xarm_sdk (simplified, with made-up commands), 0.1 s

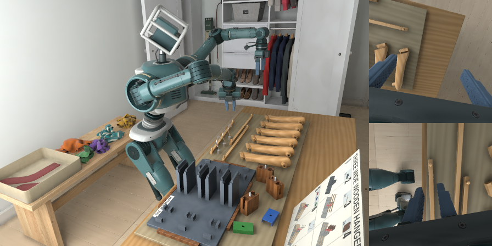R 343 144 125, -5 30 -95, 97 24 3, 24. L 424 421 272, 0 0 -100, 0 100 0, 110. Base. Camera 830 -1236 678, -45 80 -40, 88 47 -6
right.set_servo_cartesian([343.4, 143.5, 124.7, 178.3, -17.8, 104.2])
right.set_gripper_position(182)
left.set_servo_cartesian([423.7, 420.5, 271.9, 180.0, 0.0, -180.0])
left.set_gripper_position(850)
base.move(0.0, 0.0, 0.0)

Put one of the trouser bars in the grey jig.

right.set_servo_cartesian([343.8, 154.6, 97.7, 179.8, -19.7, 94.5])
left.set_servo_cartesian([423.6, 420.5, 271.8, 180.0, 0.0, -180.0])
base.move(-0.1, 0.0, 0.0)
